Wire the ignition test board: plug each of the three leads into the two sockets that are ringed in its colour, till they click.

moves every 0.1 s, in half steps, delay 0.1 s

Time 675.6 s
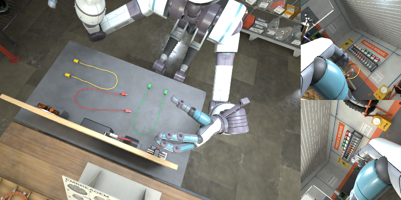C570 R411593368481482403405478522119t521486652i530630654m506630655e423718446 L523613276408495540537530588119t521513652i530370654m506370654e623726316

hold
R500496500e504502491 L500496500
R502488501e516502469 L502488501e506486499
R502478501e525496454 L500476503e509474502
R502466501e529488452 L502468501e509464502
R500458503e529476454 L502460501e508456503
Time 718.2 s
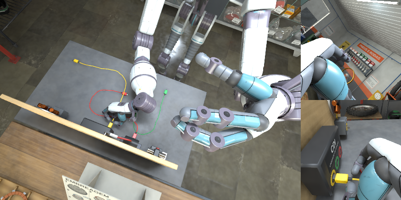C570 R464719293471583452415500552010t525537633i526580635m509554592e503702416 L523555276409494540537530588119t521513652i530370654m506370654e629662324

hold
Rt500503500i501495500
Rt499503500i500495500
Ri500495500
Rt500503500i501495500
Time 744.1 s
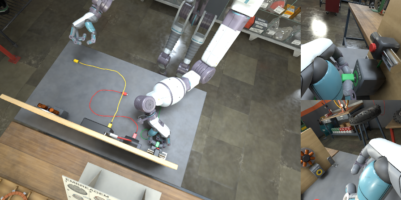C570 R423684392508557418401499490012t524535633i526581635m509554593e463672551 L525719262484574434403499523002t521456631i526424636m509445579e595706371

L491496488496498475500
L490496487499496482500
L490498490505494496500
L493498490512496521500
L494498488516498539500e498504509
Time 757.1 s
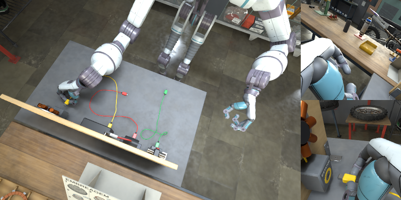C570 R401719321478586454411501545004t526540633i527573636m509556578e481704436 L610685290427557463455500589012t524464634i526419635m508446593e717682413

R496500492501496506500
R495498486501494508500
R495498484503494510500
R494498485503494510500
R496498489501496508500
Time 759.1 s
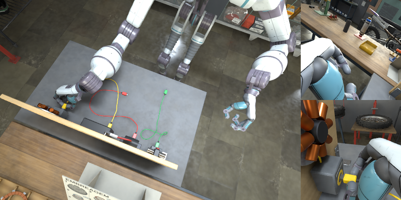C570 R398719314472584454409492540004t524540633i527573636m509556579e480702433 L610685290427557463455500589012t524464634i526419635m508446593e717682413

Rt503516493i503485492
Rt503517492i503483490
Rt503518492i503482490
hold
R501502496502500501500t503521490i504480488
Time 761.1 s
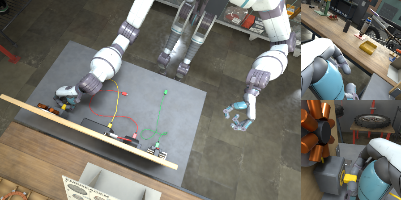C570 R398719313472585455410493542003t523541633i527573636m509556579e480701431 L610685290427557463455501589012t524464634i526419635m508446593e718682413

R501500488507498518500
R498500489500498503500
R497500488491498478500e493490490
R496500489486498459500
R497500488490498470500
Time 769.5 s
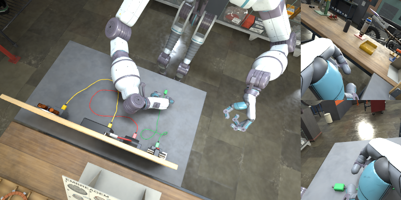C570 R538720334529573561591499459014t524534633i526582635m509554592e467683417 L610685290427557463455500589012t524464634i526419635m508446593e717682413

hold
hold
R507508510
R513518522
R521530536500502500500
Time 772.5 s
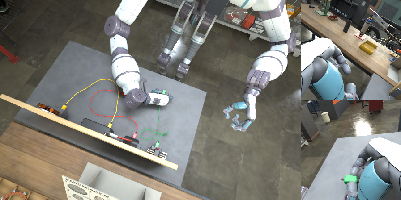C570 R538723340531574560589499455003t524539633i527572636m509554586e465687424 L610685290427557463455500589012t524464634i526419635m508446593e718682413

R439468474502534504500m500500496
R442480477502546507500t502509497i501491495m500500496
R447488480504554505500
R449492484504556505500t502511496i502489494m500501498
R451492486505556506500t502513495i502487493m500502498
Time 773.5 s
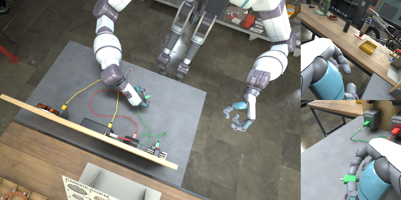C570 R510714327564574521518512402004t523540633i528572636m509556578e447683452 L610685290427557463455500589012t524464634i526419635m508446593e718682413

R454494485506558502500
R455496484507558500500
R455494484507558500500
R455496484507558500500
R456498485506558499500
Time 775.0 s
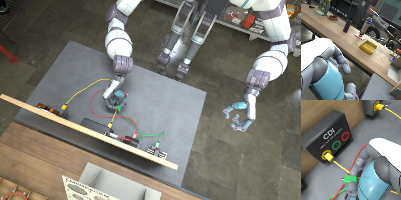C570 R471713311535571439407534487004t523540633i527572636m509556578e460698459 L610685290427557463455500589012t524464634i526419635m508446593e718682413

R459506482502558494500e549518442
R460506477502556494500e547512438
R462512474505548494500
R468514469505538496500
R474520468505524496500
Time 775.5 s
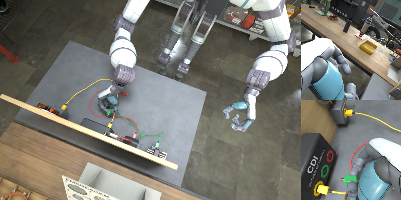C570 R459714304508571430414541531004t523540633i527572636m509556578e472702444 L610685290427557463455500589012t524464634i526419635m508446593e718682413

R481520468505514496500
R488516476504506498500t503516492i503484490
R494512485503500500500t503514493i503485491
R499506492t503513494i503487492
R500502497502500501500t502508497i502491495m500500499
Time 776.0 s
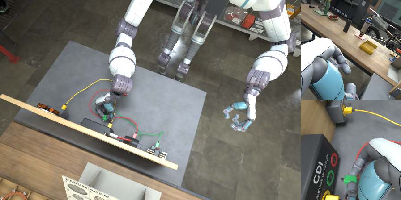C570 R455718298504574432418541540004t524540633i527572636m509556578e476701434 L610685290427557463455500589012t524464634i526419635m508446593e718682413

hold
R500500500
Rm500500501
R498500496
R496498492
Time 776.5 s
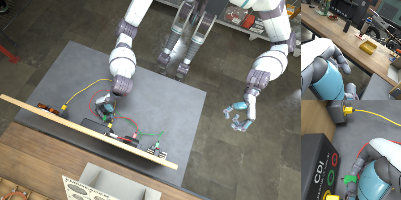C570 R455719298504574433418541540004t524539633i527572636m509556578e476700434 L610685290427557463455500589012t524464634i526419635m508446593e718682413

R494498485e494490488
R493498482
R491498486
R494498491
R496498495
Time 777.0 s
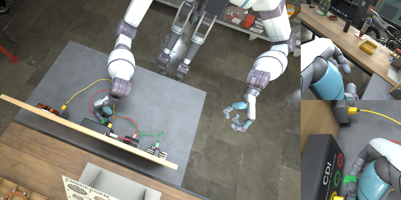C570 R453718294504574433418541540004t524539633i527572636m509556578e476698431 L610685290427557463455500589012t524464634i526419635m508446593e718682413

hold
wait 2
R500502497
R499504494
R498502493
R496500492
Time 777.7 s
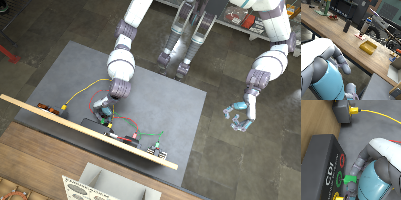C570 R453718293504574433418541540004t524539633i527572636m509556578e476698430 L610685290427557463455500589012t524464634i526419635m508446593e718682413

R497500490500502500500
R499500492
R499500492497502500500t502510496i502490494
R500502490t502512495i502488493
R499502492t502514494i502486492
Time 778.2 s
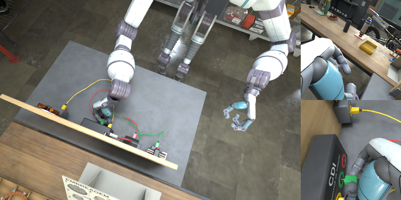C570 R452718292503574432419541541004t523540633i527572636m509556578e477698428 L610685290427557463455501589012t524464634i526419635m508446593e718682413

Rt503515494i503485492
Rt503517492i503483490
Rt504518492
hold
hold
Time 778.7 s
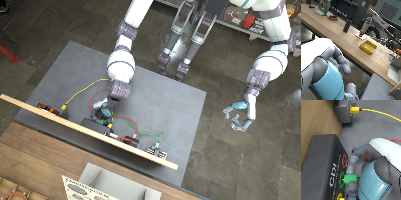C570 R452719292503573432419541541002t522541632i539570635m509556578e477698428 L610685290427557463455500589012t524464634i526419635m508446593e718682413

hold
R505498494500500503500
R504496491502504514500t507521489i492481487
R504496488503508522500t508522488i493479486
R504498488501508518500i495478485
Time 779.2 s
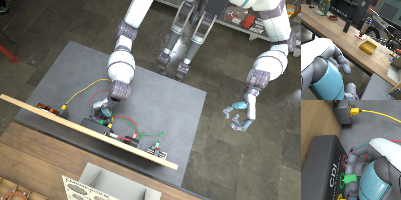C570 R452718291499574433418538543002t521542632i537571636m509556578e477697427 L610685290427557463455501589012t524464634i526419635m508446593e718682413

R501504488496508505500i502476484
R500506490487506480500e505506504
R497504490482502461500e503510512
R497504490487500468500
R497504490496500489500i505477485
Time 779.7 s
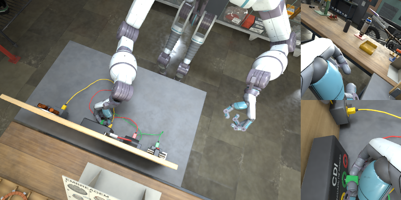C570 R452718290499569428424546545004t523540633i527573636m509556578e479699427 L610685290427557463455501589012t524464634i526419635m508446593e718682413

R500504490506500509500
R500504490510500520500
R500504490508500516500
hold
R499504492
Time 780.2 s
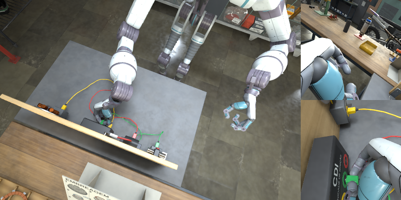C570 R452718290496570429422542546004t523540632i527573636m509556578e479698426 L610685290427557463455501589012t524464634i526419635m508446593e718682413

hold
R499504492502498501500
R499504492507496510500
R498504489511494518500
R497504488509494514500
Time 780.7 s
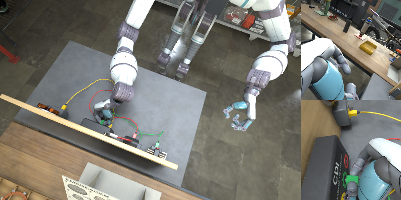C570 R452718290493572431419536546004t523540632i527573636m509556578e479698426 L610685290427557463455501589012t524464634i526419635m508446593e718682413

R497504488504496501500
R497504490495498476500e496496499
R497504490486498459500e500504507
R497504490488500469500e502504504
R500504490
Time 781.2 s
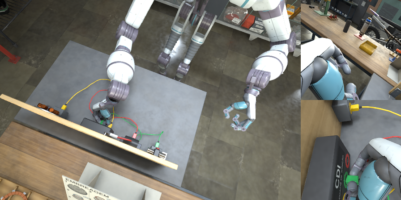C570 R452718289505569428424549542004t523540632i527573636m509556578e478697427 L610685290427557463455501589012t524464634i526419635m508446593e718682413

R501504488506498509500
R501502488509498522500
R500504490506500515500
R500504490
R500504490502500501500
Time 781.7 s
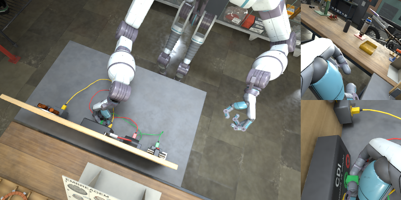C570 R452718289500572431420542543004t523541632i527573636m509556578e478697426 L610685290427557463455501589012t524464634i526419635m508446593e718682413

hold
R500504490500500500500
R500504490496498492500
R498504489495496486500
R500504487502498504500
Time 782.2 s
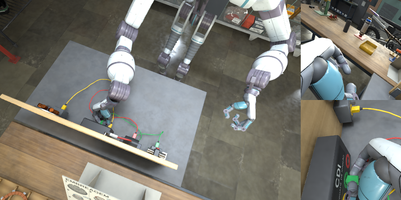C570 R452718289503571429421545542004t523540632i527573636m509556578e478697426 L610685290427557463455501589012t524464634i526419635m508446593e718682413

R500504487509500524500
R500504487506500515500
R498504489498500496500
R500504493497498490500t504523488i505476484
R500502497e493498502
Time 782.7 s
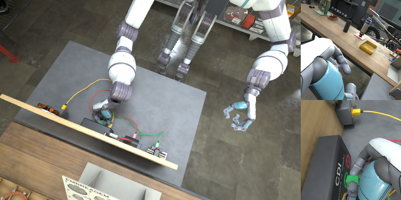C570 R451718289500572431419540543004t523541632i527573636m509556578e478697426 L610685290427557463455501589012t524464634i526419635m508446593e718682413

R502502501e493498502
R502502501500500500500
hold
R500502497
hold
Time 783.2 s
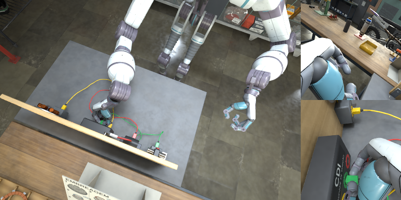C570 R452718289501572431419541542004t523541632i528573636m509556578e477697427 L610685290427557463455500589012t524464634i526419635m508446593e718682413

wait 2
Rt502512495i502487493
Rt501500500i500499500
R500500497t500499500i500501500
Rt500499500
Rt500499500i500501500
R501502498t500499500i500501500
Rt500495500i499505499m500500501
Rt501493500i498509498m500499506
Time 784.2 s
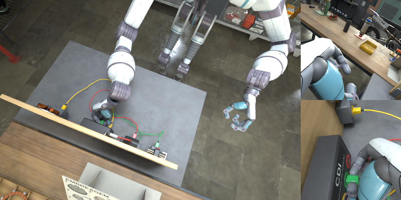C570 R452718289501572431419541542007t523538633i528575637m509556579e477697426 L610685290427557463455500589012t524464634i526419635m508446593e718682413

Rt501496501i498507499m500500507
Rt501500501i499502500m500500507
Rm500500507
Rt500502500m500499506
Rm500499506
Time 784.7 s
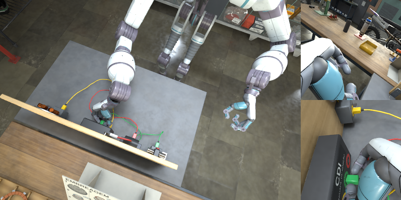C570 R452718289501572431419541542014t524534633i526582636m509555588e477697426 L610685290427557463455500589012t524464634i526419635m508446593e718682413

Rm500499505
Rm499500505
R498502499
R497500500t500498500i500501500
R498498503
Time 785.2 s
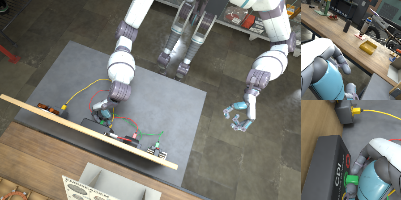C570 R452717289501572431419541542012t524536633i526581636m508554593e477697426 L610685290427557463455500589012t524464634i526419635m508446593e718682413

R500492510
R504482521499502504500
R506472535498500509500m501500498
R511466548498496513500e480510543
R514466558497488518500e470510563
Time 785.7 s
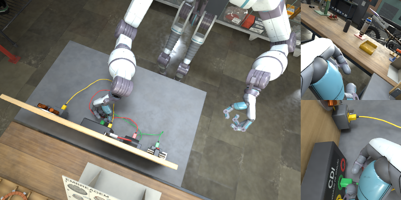C570 R452713295498572430417538542014t524534633i526583636m508554594e476698430 L610685289427557463455500589012t524464634i526419635m508446593e718682413

R515474564494478521500m500500499e460512583
R510484563493466520500e450508603
R510494557491454516500e442498617
R507498550488446513500e433484625
R506504549486444509500e431472628
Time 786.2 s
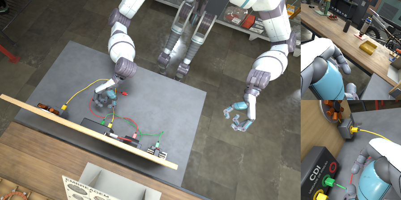C570 R456707311506567426404524514014t524534633i526582636m509554593e465700453 L610685290427557463455500589012t524464634i526419635m508446593e718682413

R504504548487442508500e430458623
R502502547487442508500e429442614
R502504547488442506500e426428602
R505506546491440506500e423414585
R506506545494440508500e422400564
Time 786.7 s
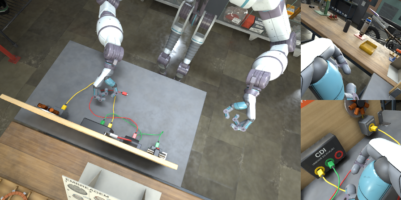C570 R459708323539561431409514461014t524534633i526582636m509554593e446688483 L610685290427557463455500589012t524464634i526419635m508446593e718682413

R503504542496440509500
R502504541497444508500
R498504536498452506500
R499504532498458506500
R501506528498460506500
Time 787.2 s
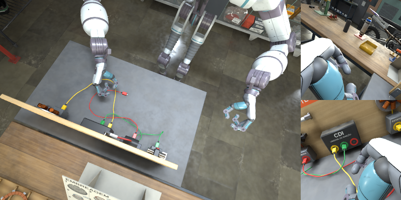C570 R462710335562565455438505422014t524534633i526582636m509554593e428662494 L610685290427557463455500589012t524464634i526419635m508446593e718682413

R505512526497462508500
R506518522498464509500
R514524515500468510500
R520530510500474510500
R519532504501486508500
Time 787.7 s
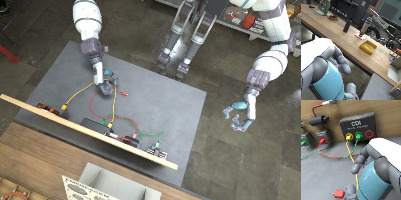C570 R465715342567570475466499406014t524534633i526582636m509554593e423650491 L610685290427557463455500589012t524464634i526419635m508446593e717682413

R516528499502494507500e501504486
hold
R501504498
R500502500
hold
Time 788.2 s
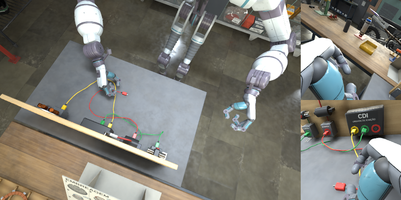C570 R468720342565573479470499405014t524534633i526582636m509554593e423652489 L610685290427557463455500589012t524464634i526419635m508446593e718682413

R503502500
R511508496500504500500
R523516490500506500500
R536526485500508500500
R540534483499512502500
R532538487
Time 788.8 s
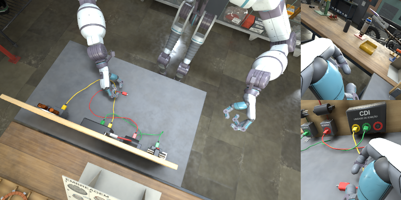C570 R473723340565573476466499406014t524534633i526582636m509554593e424654486 L610685290427557463455500589012t524464634i526419635m508446593e718682413

R518532493500504500500
R507524498
R504518498
hold
R502508501
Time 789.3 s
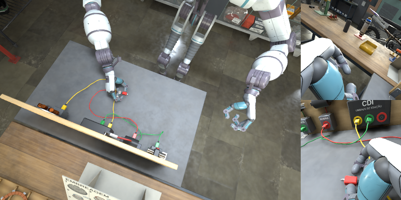C570 R477731338563573473462499407014t525534633i526582635m509554593e427661484 L610685290427557463455500589012t524464634i526419635m508446593e717682413

hold
hold
R502506501t499503500i500496500
R502504501t499505500i500495500
Ri500495500
Ri500495500
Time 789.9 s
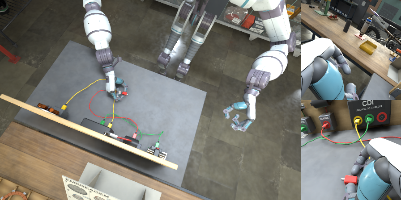C570 R478731338563573473462499407010t525536633i526579635m509554593e427661485 L610685290427557463455500589012t524464634i526419635m508446593e717682413

Ri500495500
Rt499502500i501495500
Rt499498500i501495500
R500502500t500505498i501494497m500500499
R500500500t500513495i502488493m500500496
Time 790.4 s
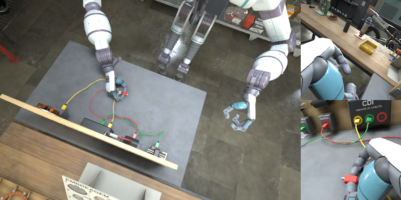C570 R478731338563573473462499407006t525537633i527573636m509554593e427661485 L610685290427557463455500589012t524464634i526419635m508446593e718682413

R500494500t501519492i503483490
R507476498t501516493i503485492m500500496
R515458494500502500500t501512496i500488494m500500496
R520446490500506500500t501507497i498492496m500500496
R522438484501512498500t501508497i501491495m500500496
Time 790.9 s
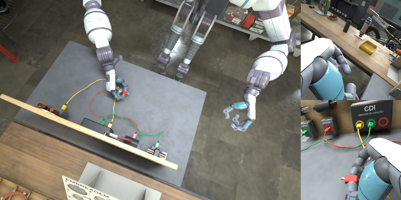C570 R480725337563573473461499408003t524540633i527572636m509554586e427661485 L610685290427557463455500589012t524464634i526419635m508446593e718682413

R515436476504524498500m500500496
R507444470507534498500t502510496i502489494m500500496
R495454466506546495500t502512495i502487493m500500496e529552484
R485462464508554493500t502514494i502486492m500501497
R478468463508556493500t502516493i503484491
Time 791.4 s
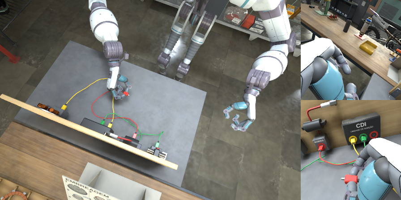C570 R481710329555572458435505424003t524540633i527572636m509554580e432669484 L610685290427557463455500589012t524464634i526419635m508446593e718682413

R475472464508558493500t503517492i504483490m500501499
R471484466509558492500
R464496468510556490500e541546438
R454508471511556488500e538536436
R449516472512556487500e541532436
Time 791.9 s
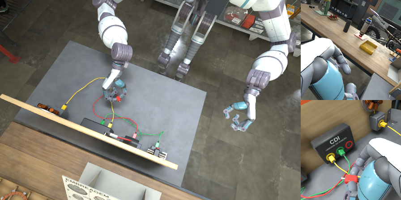C570 R471704320535571440407518467004t524540632i527572636m509556579e443684472 L610685290427557463455500589012t524464634i526419635m508446593e718682413

R448522473511556486500e542532434
R445524474509556484500e542528434
R445528474509554484500e542524434
R444524471506552485500e540516433
R451530468506544485500e536510432
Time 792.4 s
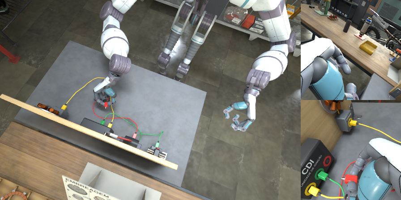C570 R455710313514573433408534517004t524540632i527572636m509556579e453692456 L610685290427557463455501589012t524464634i526419635m508446593e718682413

R456530465507536488500e531504436
R466528465507524490500
R475524466506512495500
R486518475504504498500
R493512482503500500500
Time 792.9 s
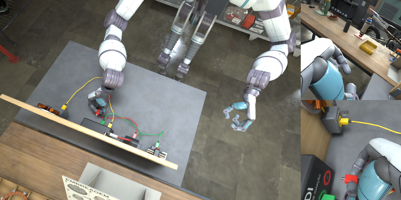C570 R445717304506575434418541540004t524540632i527572636m509556579e461693441 L610685289427557463455500589012t524464634i526419635m508446593e717682413

R496506492t502515494i503484491
Rt501511496i502488494m500501499
Rt501507498i502492496
Rm500500499
R501500498
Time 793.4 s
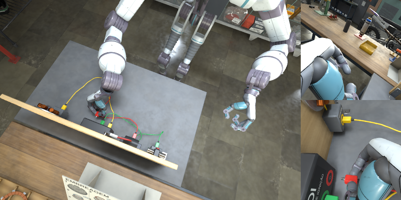C570 R444718302506576435418541540004t524540633i527572636m509557578e462692439 L610685290427557463455500589012t524464634i526419635m508446593e718682413

R499500494501500498500
R496498489
R493498482503500500500
R493498480
R494498481503502500500
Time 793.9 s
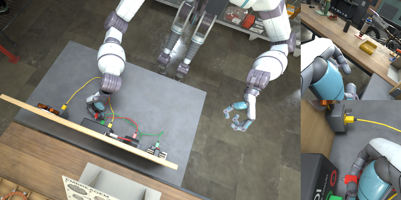C570 R444718300507577436418541541004t524540633i528572636m509556578e462691436 L610685290427557463455500589012t524464634i526419635m508446593e718682413

R495498486503502500500
hold
hold
hold
R497502498
R495502494
